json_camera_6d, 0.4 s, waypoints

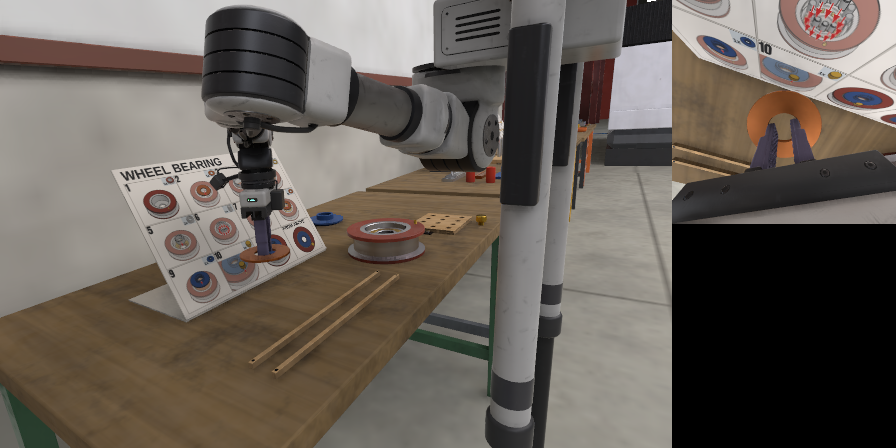R -140 47 776, 5 97 25, 4 -25 97, 19. Base. Camera 324, -7 -96 -25
{"arm": {"position": [-0.140, 0.047, 0.776], "rotation": [-0.998, 0.041, 0.047, 0.035, -0.253, 0.967], "gripper": 0.019}, "base": [0.000, 0.000, 0.000]}

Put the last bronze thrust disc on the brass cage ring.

{"arm": {"position": [-0.074, 0.020, 0.855], "rotation": [-0.998, 0.042, 0.049, 0.037, -0.257, 0.966], "gripper": 0.022}, "base": [0.000, 0.000, 0.000]}
